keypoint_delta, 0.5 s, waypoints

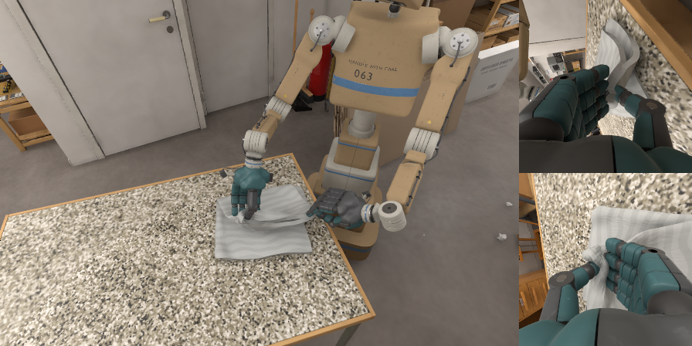R -72 920 651, -15 86 -48, -25 44 87, 3, tips 0 -18 179, 43 11 183, 14 11 183, -14 11 183, -43 11 183. L 192 921 663, -75 46 47, 33 88 -34, 2, tips 0 24 180, 43 -3 183, 14 -3 183, -14 -3 183, -43 -3 183. Camera 1049, -2 74 68, 100 3 0

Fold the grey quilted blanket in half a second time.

R498485494496506510498501502t500504498i500498499m500498499r500498499l500498499 L497487498500497502503505499t500497499i500502499m500502499r500502499l500502499
